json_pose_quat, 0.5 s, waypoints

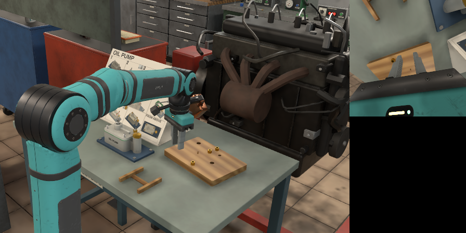R 606 162 923, 0 0 -100, 20 98 0, 29. Camera -257 -671 1583, 64 64 -42, 71 -70 4
{"arm": {"position": [0.606, 0.162, 0.923], "rotation": [0.001, -0.103, -0.995, -0.001], "gripper": 0.029}}

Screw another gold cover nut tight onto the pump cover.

{"arm": {"position": [0.619, 0.099, 0.897], "rotation": [-0.001, 0.238, -0.971, 0.000]}}
